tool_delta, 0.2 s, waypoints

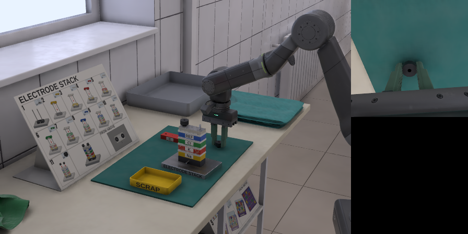R 150 714 1642, 0 100 0, -84 0 54, 24. Camera 739, 0 35 94, 100 0 0

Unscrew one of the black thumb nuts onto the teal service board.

R500500501500500500516
